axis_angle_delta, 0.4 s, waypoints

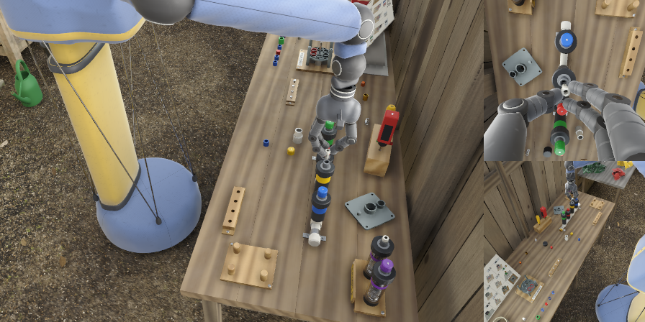R 828 -468 244, -2 -1 -100, -100 4 2, 3, tips 0 -14 176, 15 15 178, -15 8 177. Base. Camera 719 -1338 1019, -11 70 -70, 99 16 0

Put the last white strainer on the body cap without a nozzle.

position: 0.2 0.0 -2.0; rotation: -0.55 0.83 0.00 2.3; gripper: 0.1; thumb: 0.0 0.3 -0.1; index: 0.0 -0.6 -0.2; middle: 0.0 0.1 0.1
base: 0.0 0.0 -0.1
